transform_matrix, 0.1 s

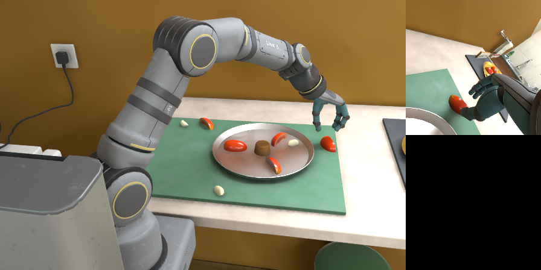R 490 -369 953, 0 0 -100, 36 -93 0, 30, tips 13 18 105, 17 61 106, 3 61 106. Base. Camera -423 -284 1461, 83 22 -51, 22 -97 -5
matrix: 0.933 0.360 -0.002 0.490 0.360 -0.933 -0.004 -0.369 -0.003 0.003 -1.000 0.953; gripper: 0.030; thumb: 0.013 0.018 0.105; index: 0.017 0.061 0.106; middle: 0.003 0.061 0.106
base: 0.000 0.000 0.000

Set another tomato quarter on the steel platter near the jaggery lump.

matrix: 0.930 0.367 -0.001 0.489 0.367 -0.930 -0.002 -0.375 -0.002 0.002 -1.000 0.953; gripper: 0.031
